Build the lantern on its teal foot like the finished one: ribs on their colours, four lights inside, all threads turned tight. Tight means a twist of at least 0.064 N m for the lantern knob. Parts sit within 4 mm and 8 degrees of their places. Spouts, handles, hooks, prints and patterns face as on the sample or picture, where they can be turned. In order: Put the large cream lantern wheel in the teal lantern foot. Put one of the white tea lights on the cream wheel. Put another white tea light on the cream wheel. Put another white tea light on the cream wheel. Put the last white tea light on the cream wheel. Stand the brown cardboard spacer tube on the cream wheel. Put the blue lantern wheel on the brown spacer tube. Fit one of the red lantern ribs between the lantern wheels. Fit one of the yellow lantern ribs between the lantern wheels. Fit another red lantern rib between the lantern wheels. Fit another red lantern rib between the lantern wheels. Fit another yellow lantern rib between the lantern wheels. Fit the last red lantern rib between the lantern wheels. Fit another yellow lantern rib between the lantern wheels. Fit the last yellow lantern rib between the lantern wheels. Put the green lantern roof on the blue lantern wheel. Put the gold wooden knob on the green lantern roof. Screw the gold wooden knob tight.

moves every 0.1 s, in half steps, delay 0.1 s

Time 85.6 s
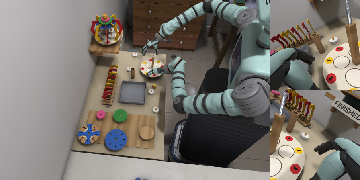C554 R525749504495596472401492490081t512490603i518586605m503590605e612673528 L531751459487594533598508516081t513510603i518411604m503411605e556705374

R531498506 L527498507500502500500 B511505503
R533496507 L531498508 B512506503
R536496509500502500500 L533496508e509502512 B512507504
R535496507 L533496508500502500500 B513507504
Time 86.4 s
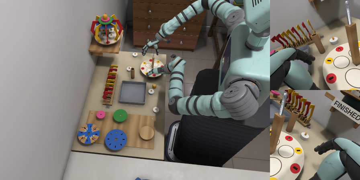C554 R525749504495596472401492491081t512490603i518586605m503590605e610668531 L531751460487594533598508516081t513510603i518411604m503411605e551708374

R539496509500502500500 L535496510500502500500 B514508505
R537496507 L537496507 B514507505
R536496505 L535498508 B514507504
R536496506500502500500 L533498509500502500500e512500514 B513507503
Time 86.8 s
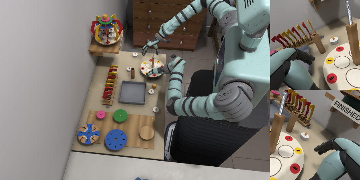C554 R525749504495596472401492491081t512490603i518587605m503590605e608666531 L531751459487594533598508516081t513510603i518411604m503411605e549710375

R532496507 L530496507 B512506503
R530496505 L529496508 B511506503
R530496505 L528498506500502500500 B510506503
R526496504500502500500 L526496504 B510505503
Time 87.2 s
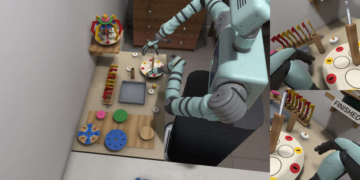C554 R525749504495596472401492491081t512490603i518587605m503590605e607664531 L530751460487594533598508516081t513510603i518411604m503411605e546711375

R521496503 L521496503 B508504503
R519498502 L515498505 B507503502
R516498500 L515496503 B506503502
R512496499 L513496501 B504502501
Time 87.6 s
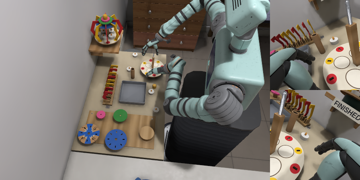C554 R525749504495596472401492491081t512490603i518587605m503590605e606663530 L530751460487594533598508516081t513510603i518411604m503411605e545711375

R508496498 B502501501
L503498497
hold
hold
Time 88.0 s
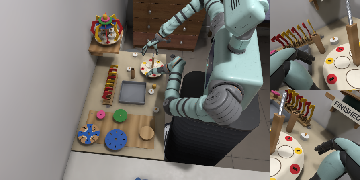C554 R525749504495596472401492490081t512490603i518587605m503590605e605663530 L530751459487594533598508517081t513510603i518411604m503411605e545712375

L502496498
hold
hold
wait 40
R487490488504492499500t500511502i500494501m500494500
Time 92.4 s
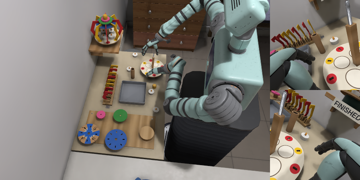C554 R525749504495596472401492490081t512490603i518588605m503590605e605663530 L530751459487594533598508517081t513510603i518411604m503411605e545712375

R469484478508482500500t500516502i500489501m500489500
R442482461512470499500t500516501i500490500m500488500
R421484448516460500500i500494499m500488500
R407492440521454502500t500503500i500494499m500494500
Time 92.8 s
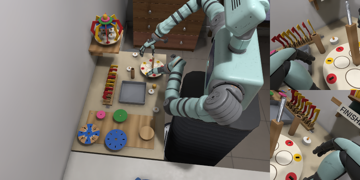C554 R518747500499597476403493477062t512504605i518577606m503580605e599665529 L530751459487594533598508517081t513510603i518411604m503411605e545712375

R403506439521450504500t500502500i500497500m500495500
R409520442522450505500i500497500m500496500
R423530447520456508500t500503500i500501500m500499500
R446530461514468507500m500501500
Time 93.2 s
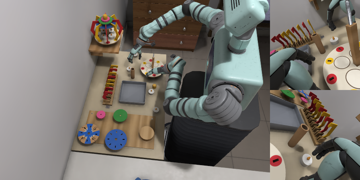C554 R497750488503600492418498442052t513508605i518572606m503572605e578675522 L530751459487594533598508517081t513510603i518411604m503411605e545712375

R468522476510478506500t500499500i500500499m500499500
R487510488t500500499i500499500
Rt500499500i500499500
R502498500500500500500i500498500
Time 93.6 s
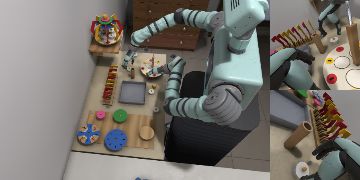C554 R489755483500600500430500428050t513509605i518572605m503571605e568682514 L530751459487594533598508517081t513510603i518411604m503411605e545712376

hold
hold
hold
hold
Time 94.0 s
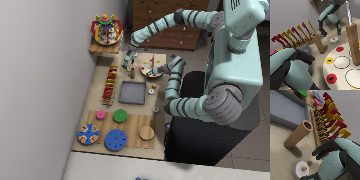C554 R488755483500600500430500428050t512508605i518570605m503571605e568682514 L530751459487594533598508517081t513510603i518411604m503411605e545712376

hold
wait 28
R502510498
R502524498
R502526498
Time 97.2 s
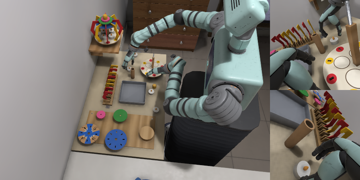C554 R489757483500600499430500428050t512508605i518570605m503571605e568683513 L530751459487594533598508517081t513510603i518411604m503411605e545712376

R501524496
R502520498e492510490
R502514498
R500506498
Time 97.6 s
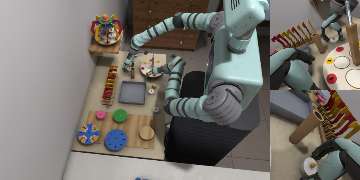C554 R489763483500600499430500428050t512508605i518570605m503571605e567686511 L530751459487594533598508517081t513510603i518411604m503411605e545712376

R502500498
hold
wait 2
Rt500501500i500498500m500498500
Rt500504500i500495500m500495500
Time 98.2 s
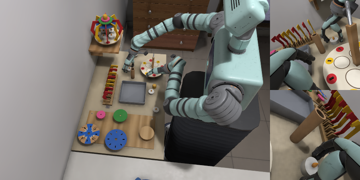C554 R489764483500600500430500428050t512508605i518570605m503571605e567687510 L530751459487594533598508517081t513510603i518411604m503411605e545712376

Ri500495500m500495500
Rt500504500i500495500m500495500
Rt500504500i500495500m500495500
Rt500504500i500495500m500495500
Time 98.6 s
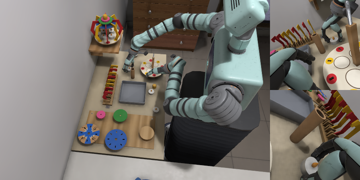C554 R488764483500600500430500428040t513512605i518564605m504565605e567687510 L530751459487594533598508517081t513510603i518411604m503411605e545712376

Rt500504500i500495500m500495500
Rt500505500i500495500m500495500
Rt500500499i500501500m500495500
Rt500502500i500499500m500499500
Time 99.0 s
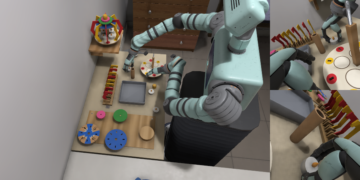C554 R488764483500600500430500428032t513515605i518560605m504560606e567687510 L530751459487594533598508517081t513510603i518411604m503411605e545712376

Rt501507499i500496499m500499499
Rt501508499
Rt500508499m500498499
Rm500497499
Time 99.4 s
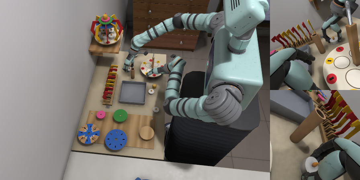C554 R488764483500600500430500428031t513516605i518559605m503560605e567687510 L530751459487594533598508517081t513510603i518411604m503411605e545712376

Ri500496499
hold
hold
hold
R504484499
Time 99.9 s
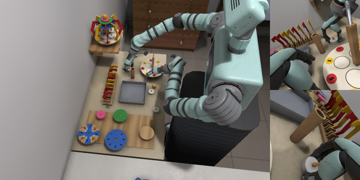C554 R488764483500600500430500428031t512516605i518559605m503559605e567687510 L530751459487594533598508517081t513510603i518411604m503411605e545712376

R508470498t501508499i499495500
R524450499i499495499
R544434503
R567430506t501509498m500496499
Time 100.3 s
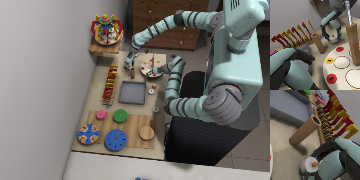C554 R491758483500600500430500429031t513516605i518559605m503559605e570682514 L530751459487594533598508517081t513510603i518411604m503411605e545712376

R588438507
R600460507
R602482506500498498500i500494499
R583506504
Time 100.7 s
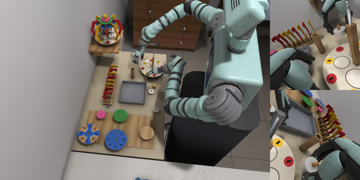C554 R508746485499600500430500429030t513516604i517559605m503559605e584670525 L530751459487594533598508517081t513510603i518411604m503411605e545712375

R558524504
R531524501
R512518497e502504500
R503508497
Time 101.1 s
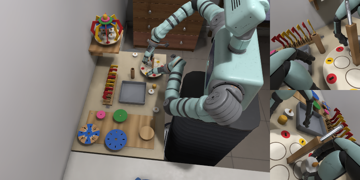C554 R521750487500600500430500428030t513516604i518559605m503559605e594669528 L530751459487594533598508517081t513510603i518411604m503411605e545712375

hold
hold
R503496497
hold
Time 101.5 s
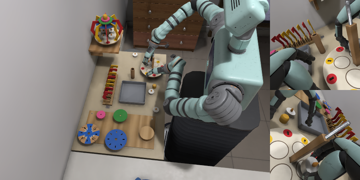C554 R522751486500600500431500428030t513516604i518559605m503559605e593669528 L530751459487594533598508517081t513510603i518411604m503411605e545712375

hold
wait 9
Rt500509499
R502498498
R502500498
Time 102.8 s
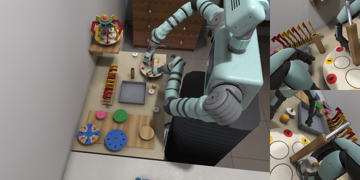C554 R522752486500600500431500428030t513516604i518559605m503559605e593669528 L530751459487594533598508517081t513510603i518411604m503411605e545712375

R500504498498500502500
R500508498
R502510498498500500500
R501510496496500501500
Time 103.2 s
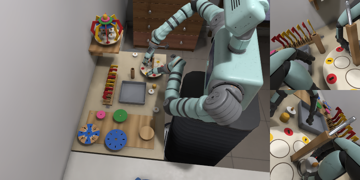C554 R522753487499600499431499428030t512516605i518559605m503559605e593670528 L530751459487594533598508517081t513510603i518411604m503411605e545712375

R501506496
hold
hold
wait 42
R502498498t500508499m501497500 L497490484t500497501i500501500m500501500e486498491
